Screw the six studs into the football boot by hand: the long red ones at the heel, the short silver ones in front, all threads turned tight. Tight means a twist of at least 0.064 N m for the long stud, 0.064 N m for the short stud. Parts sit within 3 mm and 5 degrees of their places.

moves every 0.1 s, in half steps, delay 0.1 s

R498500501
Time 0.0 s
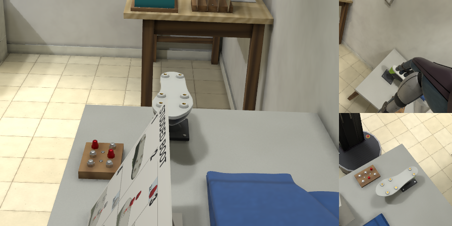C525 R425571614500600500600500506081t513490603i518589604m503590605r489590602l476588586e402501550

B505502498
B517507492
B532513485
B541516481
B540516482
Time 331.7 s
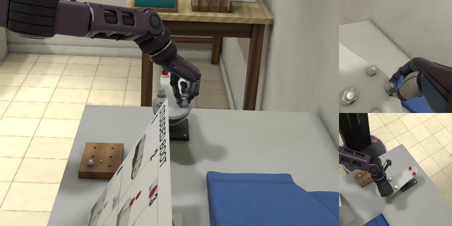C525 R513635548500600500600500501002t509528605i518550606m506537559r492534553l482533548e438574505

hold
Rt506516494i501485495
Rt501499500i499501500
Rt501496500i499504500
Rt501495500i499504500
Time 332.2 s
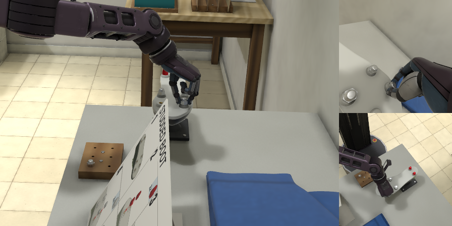C525 R512635548500600500600500501005t513527605i513552606m506537559r492534553l482533548e438574505

Rt497497500i502503500
Rt492500500i507500500
Rt488504500i510496500
Rt490506500i510495500
Rt496507499i504493499
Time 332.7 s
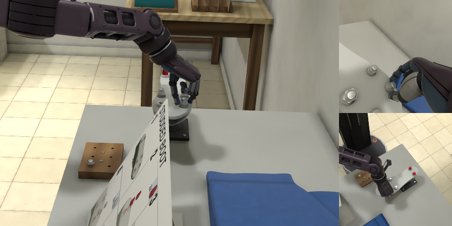C525 R512635548499600500600501501007t504525605i521553606m506537559r492534553l482533548e438574505

Rt505511498i498489497
Rt511514497i494486495
Rt512509499i494489497
Ri495490497
Rt511509498
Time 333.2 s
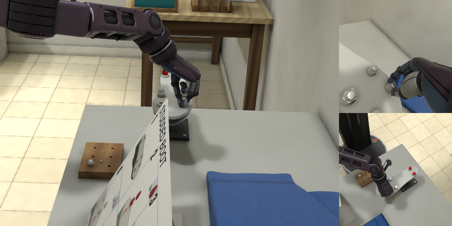C525 R512635548500600500600500501000t505531605i521548606m506537559r492534553l482533548e438574505

Rt511510497i496489495
Rt511512496i496488495
Rt510513495i496487494
Rt509514494
hold
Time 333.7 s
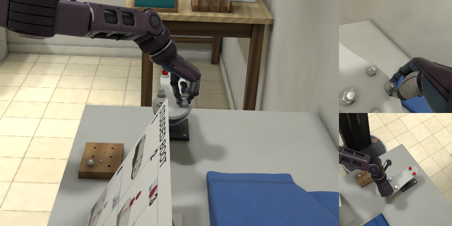C525 R513635548500600500600500501003t510528605i516550606m506537559r492534553l482533548e438574505

Rt507515494
Rt503500500i498500500
Rt502497500i498503500
Rt502495500i498505500
Rt499496499i500503499
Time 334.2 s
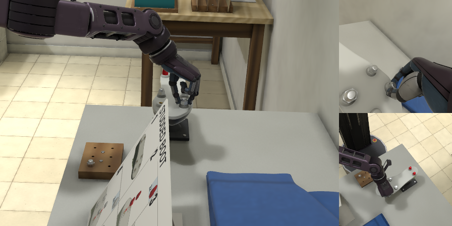C525 R512635548500600500600500501006t513526605i513553606m506537559r492534553l482533548e438574505

Rt494499500i505501500
Rt489502500i509498500
Rt488506500i510495500
Rt493507500i506494500
Rt502510499i500491498
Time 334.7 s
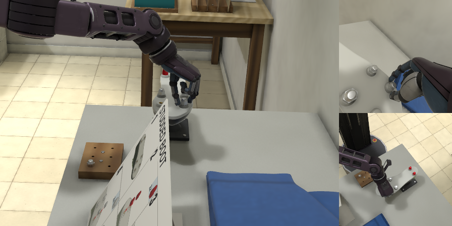C525 R512635548499600500600501501005t502526605i523552606m506537559r492534553l482533548e438574505

Rt509513498i495487496
Rt511513497i494486495
Rt512508499i495490497
Rt512508498i496490496
Rt512509497
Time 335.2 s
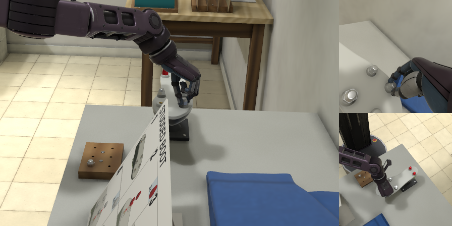C525 R512635548500600500600500501000t505531605i520548606m506537559r492534553l482533548e438574505

R499500503t511511496i497488495
Rt510512495i496487494
Rt509513495
Rt509514494
Ri499486495
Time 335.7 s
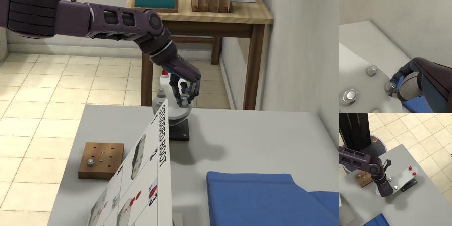C525 R513635548500600500600500501003t510528605i516550606m506537559r492534553l482533548e439574505

Rt507516494
Rt503499500i498502500
Rt502496500i498505500
Rt501495500
Rt496497500i503503500
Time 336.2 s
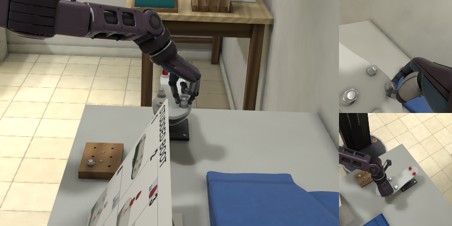C525 R513635548500600500600500501007t513525604i513553606m506537559r492534553l482533548e439574505

Rt491501500i508499500
Rt488504500i511496500
Rt491507500i508494500
Rt498508500i503492499
Rt506512498i496488497
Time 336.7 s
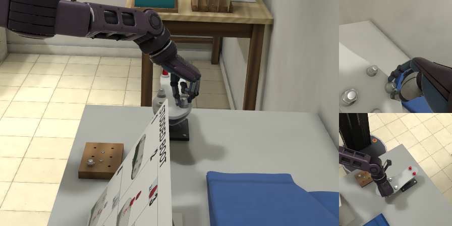C525 R513635548499600500600501501004t501528605i524551606m506537559r492534553l482533548e439574505

Rt511514497i494486495
Rt513509498i495490496
hold
Rt512509498i496490496
Rt511511497
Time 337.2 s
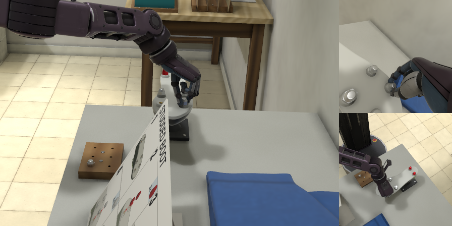C525 R513635548500600500600500501000t506530605i521548606m506537559r492534553l482533548e439574505

Rt511512496i496488495
Rt510513495
Rt509514494i496487494
hold
Rt508516494i499486495
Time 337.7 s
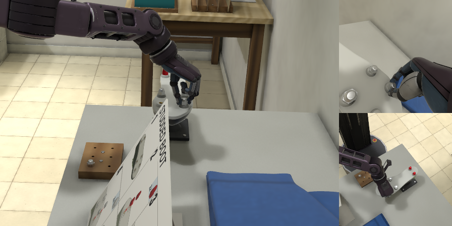C525 R513635548500600500600500501003t509528605i515550606m506537559r492534553l482533548e439574505

Rt504500500i499501500
Rt505497500i500504500
Rt504495500i499505500
Rt500497500i501503500
Rt493499500i506501500
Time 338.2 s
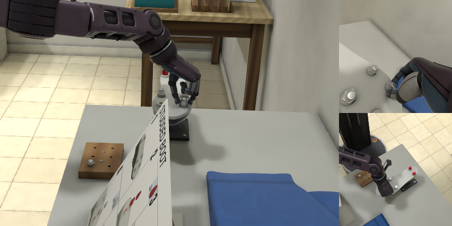C525 R513635548499600500600501501009t513524604i513554606m506537559r492534553l482533548e439574505

Rt489503500i510497500
Rt489506500i510495500
Rt495507499i505493499
Rt504510499i499490498
Rt510513498i494486496
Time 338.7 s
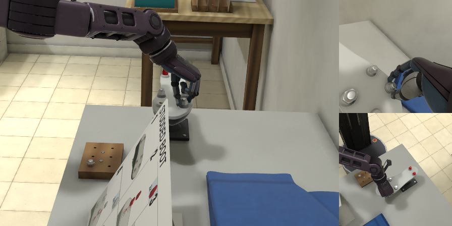C525 R513635548499600500600501501002t501529604i524549606m506537559r492534553l482533548e439574505

Rt511514497i494486495
Rt512509498i495489496
Rt513510498
Rt513510497i496489495
Rt512512496i496488495
Rt512513495i496487494
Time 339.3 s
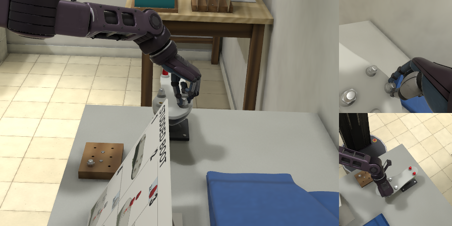C525 R513635548500600500600500501001t505529605i520549606m506537559r492534553l482533548e439574505

hold
Rt511515495i497486495
hold
hold
Rt507497500i499503500
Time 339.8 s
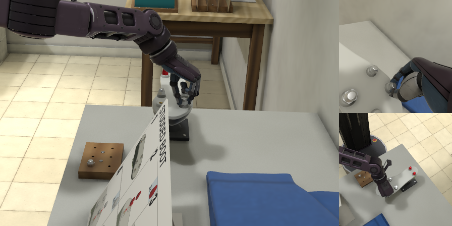C525 R513635548500600500600500501002t507529604i514550606m506537559r492534553l482533548e439574505

Rt507495500i499505500
Rt505495500
Rt497498500i504502500
Rt491501500i509499500
Rt488505500i511496500
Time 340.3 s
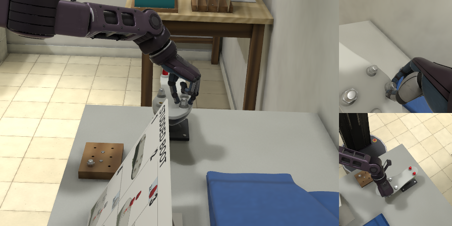C525 R513635548499600500600501501010t512524604i514555606m506537559r492534553l482533548e439574505

Rt492507500i508494500
Rt499509499i501492498
Rt507512498i495487496
Rt511514497i493485495
Rt513509499i495489497
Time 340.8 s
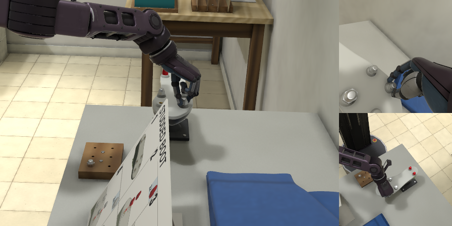C525 R513635548499600500600501501000t502531604i523547605m506537559r492534553l482533548e439574505

hold
Rt514509498i496490496
Rt513511497i495489495
Rt513512496i495488494
Rt513513495
Ri497486494
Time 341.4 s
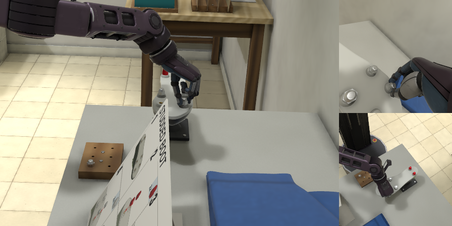C525 R513635548500600500600500501001t504530604i518549606m506537559r492534553l482533548e439574505

Rt512514495
hold
Rt509512496i502488496
Rt509503499i501497499
R495498504t509495501i499505500
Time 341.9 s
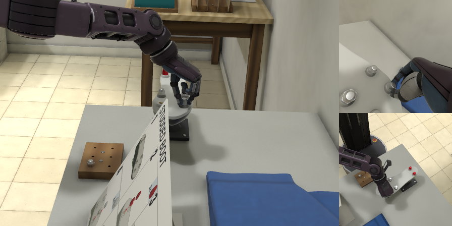C525 R513635548500600500600500501001t505529604i513549606m506537559r492534553l482533548e439574505

Rt509493501i498506500
hold
Rt501498500
Ri500501500
hold
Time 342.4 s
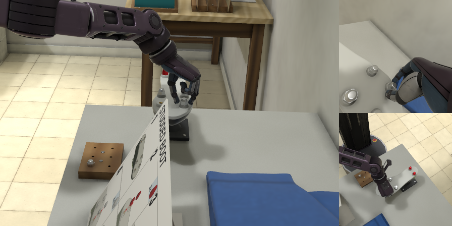C525 R513635548499600500600501501011t513523604i512555606m506537559r492534553l482533548e439574505

Rm500500501
Rm499500502r500500502l500500501
hold
Rt499497500i500502499l500500501
R499500503499500498500m500500501l500500502
R499500503499498498500
R499500503499486498500t500499500
R498498501500474500500m500499501
